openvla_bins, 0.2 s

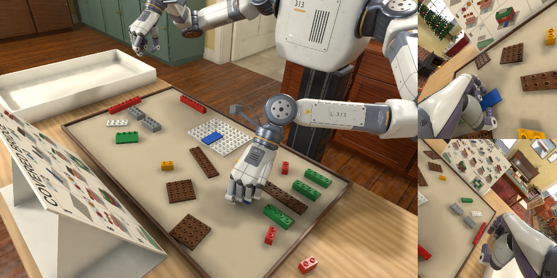R -207 -283 957, -3 80 59, -59 47 -66, 14, tips 17 26 107, 17 67 108, 7 43 74, -10 40 66, -21 39 60. L 79 137 685, -2 81 59, 60 -46 66, 22, tips 16 -21 106, 17 -73 108, 6 -43 74, -10 -40 66, -22 -39 60. Base. Camera 519, 3 -81 -59

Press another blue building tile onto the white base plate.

128 128 128 128 128 128 37 128 128 128 128 128 128 128 128 128 128 128 128 128 128 128 128 129 129 128 128 128 58 128 128 128 128 128 128 128 128 128 128 128 128 128 128 128 128 128 128
